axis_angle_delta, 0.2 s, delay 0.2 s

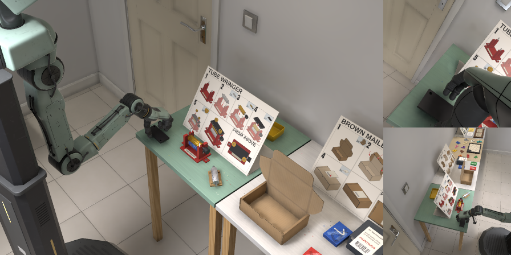R 549 -34 39, 0 0 -100, 98 -20 0, 62, tips 19 15 149, 31 96 150, 8 96 150, -13 50 71. Base. Camera -604 -1173 1479, 58 48 -66, 63 -78 0

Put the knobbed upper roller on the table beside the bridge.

position: 0.0 -0.2 6.2; gripper: 6.5; thumb: 0.0 -0.1 0.0; index: 0.0 0.2 0.0; middle: 0.0 0.2 0.0; ring: 0.0 -0.1 0.7
base: 0.0 0.0 0.0
